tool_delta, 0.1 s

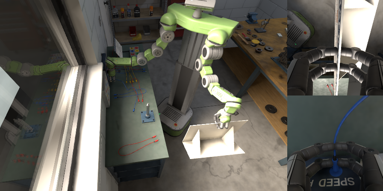R -338 1204 1187, -4 100 -1, 10 -1 -100, 0, tips 18 -6 130, 18 5 130, -18 10 129, -18 -11 128. L 533 1009 546, 0 100 -1, 10 -1 -100, 0, tips 18 13 129, 18 -2 128, -18 -2 129, -18 13 130. Base. Camera 1250, -1 78 63, 100 1 0

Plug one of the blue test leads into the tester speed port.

R489500498500499500500t500519483i500470473m500471477r500530477 L499500499500500500500t500490493i500517484m500517485r500482489 B500500500
